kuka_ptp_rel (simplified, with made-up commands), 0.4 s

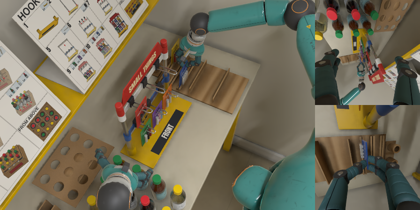R joints 88 78 -93 83 98 -59 22, 547 -419 121, 22 1 -98, 98 1 22, 0, tips 0 -8 145, 12 6 147, -12 6 146. L joints 88 72 -60 116 -84 57 67, 481 94 303, 36 -54 -76, 93 12 35, 126, tips 0 75 145, 12 -74 147, -12 -74 147. Torso joints 482. Base. Camera 171 353 1208, 30 -44 -85, -88 -48 -6

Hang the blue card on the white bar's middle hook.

R: PTP_REL {A1 1.37, A2 1.04, A3 0.84, A4 0.75, A5 0.37, A6 -2.11, A7 0.00}
